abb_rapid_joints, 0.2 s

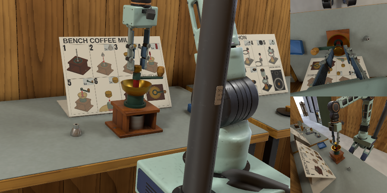R joints -11 19 -20 92 7 71 160, 510 -40 230, 0 0 -100, -17 99 0, 38. Torso joints 248. Base. Camera -557 526 506, 83 -47 -31, -47 -88 7
MoveAbsJ [-11.2,18.5,-20.2,92.0,6.7,70.8,160.1], vmax, fine, tool0;
g_MoveTo 38.4;
Set_torso [248.2];
Set_base [0.0,0.0,0.0];

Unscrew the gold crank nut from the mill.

MoveAbsJ [-11.2,18.5,-20.2,92.0,6.6,70.8,160.0], vmax, fine, tool0;
g_MoveTo 23.0;
Set_base [0.1,0.2,0.0];
